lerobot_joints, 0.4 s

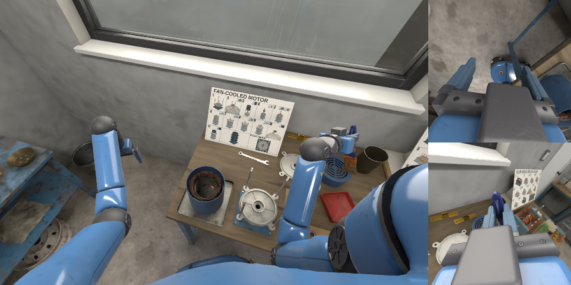R joints 30 -1 129 -46 -69 4, 401 -574 362, 26 -92 -28, -78 -37 51, 17. L joints 4 30 81 0 -111 -4, 600 255 176, 0 0 -100, 0 -100 0, 94. Torso joints 755. Base. Head -13 53. Camera 103 -16 873, 59 -13 -80, -22 -98 0
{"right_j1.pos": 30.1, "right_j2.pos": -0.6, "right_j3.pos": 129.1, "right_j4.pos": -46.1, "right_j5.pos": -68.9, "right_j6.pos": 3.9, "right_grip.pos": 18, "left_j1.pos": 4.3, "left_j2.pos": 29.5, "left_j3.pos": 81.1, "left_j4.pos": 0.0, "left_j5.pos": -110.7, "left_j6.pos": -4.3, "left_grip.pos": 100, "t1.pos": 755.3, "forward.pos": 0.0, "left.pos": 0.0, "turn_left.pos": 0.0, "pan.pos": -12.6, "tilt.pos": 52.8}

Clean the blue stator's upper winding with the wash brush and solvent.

{"right_j1.pos": 46.3, "right_j2.pos": 6.6, "right_j3.pos": 117.8, "right_j4.pos": -35.8, "right_j5.pos": -56.0, "right_j6.pos": 8.8, "right_grip.pos": 0, "left_j1.pos": 4.3, "left_j2.pos": 29.6, "left_j3.pos": 81.1, "left_j4.pos": 0.0, "left_j5.pos": -110.7, "left_j6.pos": -4.3, "left_grip.pos": 100, "t1.pos": 755.3, "forward.pos": 0.0, "left.pos": 0.0, "turn_left.pos": 0.0, "pan.pos": -12.5, "tilt.pos": 52.7}
